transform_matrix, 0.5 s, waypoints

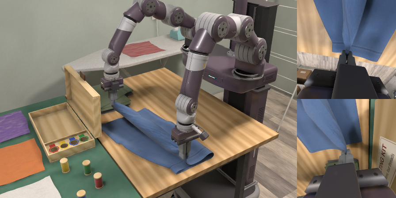R 545 -169 919, 6 0 -100, 100 -1 6, 4. L 448 269 859, 2 0 -100, -100 0 -2, 8. Base. Camera 1006 1015 1615, -42 -77 -48, -86 50 -4
right matrix: 0.006 0.998 0.055 0.545 1.000 -0.006 0.001 -0.169 0.001 0.055 -0.998 0.919; gripper: 0.004
left matrix: -0.003 -1.000 0.024 0.448 -1.000 0.003 -0.004 0.269 0.004 -0.024 -1.000 0.859; gripper: 0.008
base: 0.000 0.000 0.000

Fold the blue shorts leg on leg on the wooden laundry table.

right matrix: 0.005 0.999 0.040 0.572 1.000 -0.005 0.009 -0.168 0.009 0.040 -0.999 0.864; gripper: 0.005
left matrix: -0.007 -1.000 0.026 0.455 -1.000 0.007 -0.002 0.269 0.002 -0.026 -1.000 0.842; gripper: 0.004
